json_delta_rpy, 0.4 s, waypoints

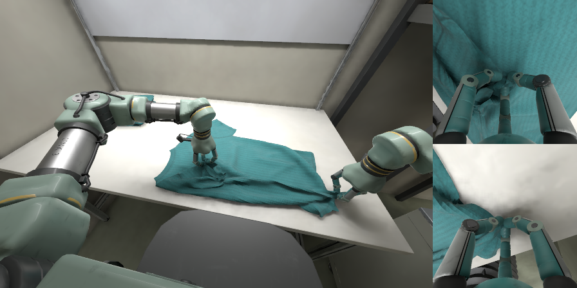R 419 -364 28, 0 0 -100, -87 -50 0, 0, tips 0 -11 144, 5 3 142, -5 5 142. L 477 136 23, 0 0 -100, 87 50 0, 12, tips 0 14 145, 12 -7 144, -12 -7 144. Base. Camera 106 14 503, 70 14 -70, 19 -98 0

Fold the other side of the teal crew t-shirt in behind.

{"right": {"position": {"x": 0.2, "y": -0.3, "z": -0.3}, "rotation": {"roll": 0.2, "pitch": 0.1, "yaw": -0.1}, "grip": 0.17, "thumb": {"thumb_x": 0.0, "thumb_y": 24.9, "thumb_z": -17.0}, "index": {"index_x": -25.9, "index_y": -15.0, "index_z": -23.1}, "middle": {"middle_x": 26.0, "middle_y": -16.9, "middle_z": -24.0}}, "left": {"position": {"x": 0.1, "y": 0.0, "z": 0.0}, "rotation": {"roll": 0.2, "pitch": 0.2, "yaw": -0.3}, "grip": 0.00, "thumb": {"thumb_x": 0.0, "thumb_y": -18.1, "thumb_z": -9.2}, "index": {"index_x": -21.4, "index_y": 12.0, "index_z": -14.3}, "middle": {"middle_x": 21.3, "middle_y": 12.3, "middle_z": -14.3}}, "base": {"forward": 0.3, "left": 0.0, "turn_left": 0.0}}
